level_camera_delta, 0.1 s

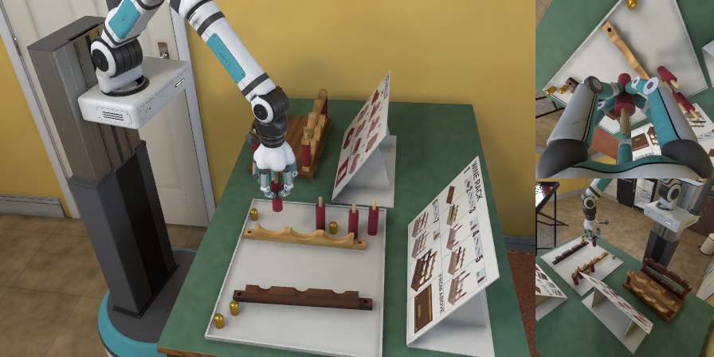R -33 831 1067, 0 100 0, 97 0 -26, 21, tips 0 -18 145, 17 -8 145, 12 14 146, -10 16 146, -18 -5 145. Base. Camera 1043, -4 60 80, 100 7 0

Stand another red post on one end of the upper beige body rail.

R515492552501500500501t500529479i462515465m474468465r523466465l539511466 B500500500
